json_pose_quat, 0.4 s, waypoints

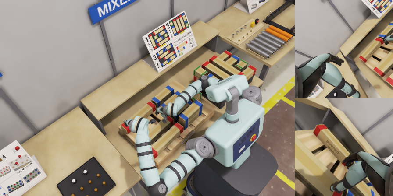R 487 127 220, 0 -1 -100, 100 3 0, 65, tips 13 0 105, 18 78 106, 4 78 105. L 396 400 495, 0 0 -100, -100 0 0, 81, tips 13 10 103, 18 -89 104, 3 -90 105. Base. Camera -234 722 1674, 50 -35 -80, -67 -74 -9
{"right": {"position": [0.487, 0.127, 0.220], "rotation": [0.002, 0.696, 0.718, -0.005], "gripper": 0.065, "thumb": [0.013, 0.000, 0.105], "index": [0.018, 0.078, 0.106], "middle": [0.004, 0.078, 0.105]}, "left": {"position": [0.396, 0.400, 0.495], "rotation": [0.000, -0.708, 0.707, 0.001], "gripper": 0.081, "thumb": [0.013, 0.010, 0.103], "index": [0.018, -0.089, 0.104], "middle": [0.003, -0.090, 0.105]}, "base": [0.000, 0.000, 0.000]}

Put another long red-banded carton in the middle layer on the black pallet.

{"right": {"position": [0.465, 0.197, 0.198], "rotation": [0.000, 0.696, 0.718, 0.001], "thumb": [0.013, 0.000, 0.104], "index": [0.017, 0.079, 0.106]}, "left": {"rotation": [0.000, -0.707, 0.707, 0.001]}}
